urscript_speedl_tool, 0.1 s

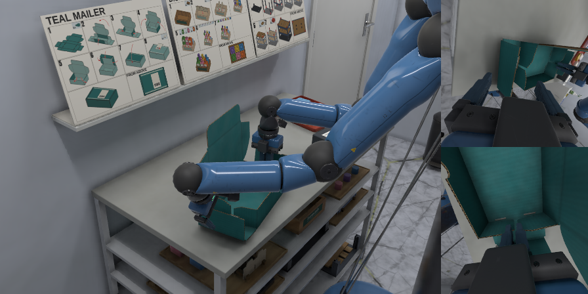R 159 768 1270, 0 100 1, -87 0 49, 10. L -7 726 975, 29 79 54, 38 -62 69, 94. Base. Camera 840, 0 48 88, 100 0 0

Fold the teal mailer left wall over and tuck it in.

speedl(in_tool([0.000, 0.000, 0.000, 0.00, 0.00, 0.00]), a=5) # right
rq_move(216) # right
speedl(in_tool([0.000, -0.001, 0.000, -0.07, -0.02, -0.02]), a=5) # left
rq_move(0) # left
set_base([0.000, 0.000, 0.00])
